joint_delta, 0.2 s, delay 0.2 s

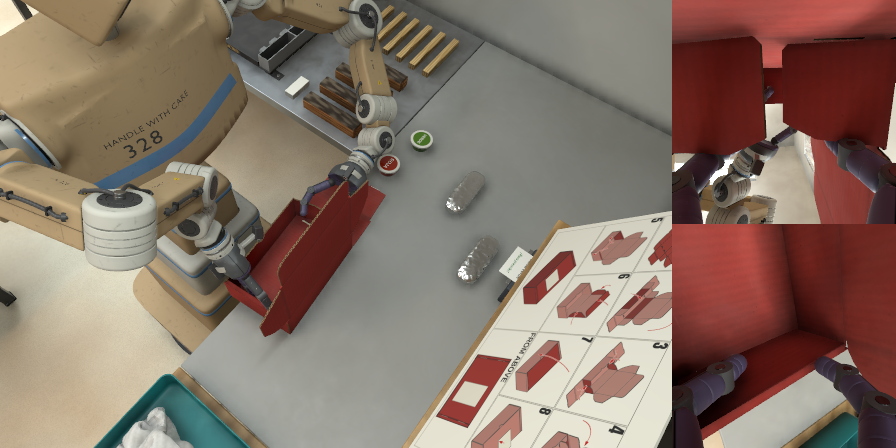R joints 106 -8 -124 119 -72 -31 -134, 383 -99 77, 55 -1 -84, 83 -14 55, 58, tips 0 -40 146, 0 34 149. L joints 41 52 -78 90 -11 43 -49, 360 119 80, 10 -99 -11, 99 11 -1, 68, tips 0 43 146, 0 -42 147. Torso joints 474. Base. Camera 736 -281 1070, -30 37 -88, 77 63 -1

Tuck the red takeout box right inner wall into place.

R522544539482528588440483t500505500i500491498 L494495497484495507509499t500500500i500500500 B500500500
